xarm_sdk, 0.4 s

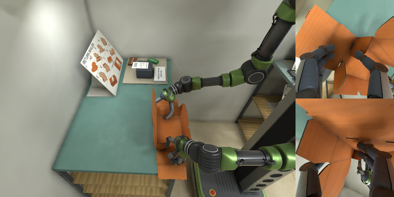R 562 -93 895, 39 77 -51, -92 27 -28, 60, tips 0 -39 146, 12 38 147, -12 37 146. L 513 141 908, 35 -21 -91, 48 -80 37, 49, tips 0 34 146, 12 -32 146, -12 -33 146. Base. Camera 590 497 1646, 5 -69 -73, -100 -5 -2
right.set_servo_cartesian([561.9, -92.8, 895.4, -151.1, 54.2, -82.5])
right.set_gripper_position(402)
right.move_thumb(0.0, -39.1, 146.0)
right.move_index(11.5, 37.9, 146.7)
right.move_middle(-11.5, 37.4, 146.3)
left.set_servo_cartesian([513.1, 140.8, 907.9, 158.1, -10.5, 35.1])
left.set_gripper_position(334)
left.move_thumb(0.0, 33.8, 146.0)
left.move_index(11.5, -32.4, 146.5)
left.move_middle(-11.5, -33.1, 146.4)
base.move(0.0, 0.0, 0.0)

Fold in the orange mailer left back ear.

right.set_servo_cartesian([560.3, -90.8, 885.2, -149.9, 53.0, -81.5])
right.set_gripper_position(474)
right.move_thumb(0.0, -39.1, 145.0)
right.move_index(11.5, 58.9, 148.1)
right.move_middle(-11.5, 37.7, 146.3)
left.set_servo_cartesian([527.3, 118.9, 905.8, 167.5, -23.2, 19.1])
left.set_gripper_position(335)
left.move_thumb(0.0, 33.8, 145.0)
left.move_index(11.5, -32.8, 146.5)
left.move_middle(-11.5, -33.4, 146.6)
base.move(-0.2, 0.0, 0.0)
